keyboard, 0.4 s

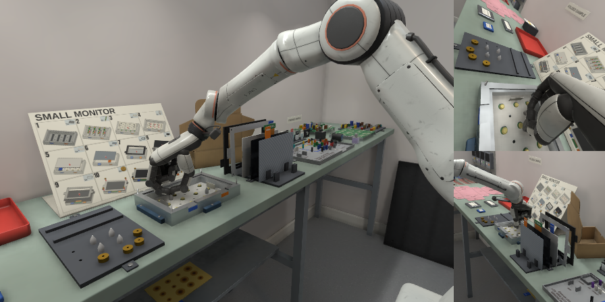R -168 319 723, -4 100 0, -99 -4 -14, 0, tips 24 59 150, 27 75 152, 9 62 91, -14 58 82, -30 58 74. Base. Camera 339, 0 25 97, 100 2 0

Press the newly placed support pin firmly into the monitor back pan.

> a1 r9 w1 thumb -3 -31 15 index -6 29 15 middle 0 -2 15 ring 0 -3 13 little 0 -2 11
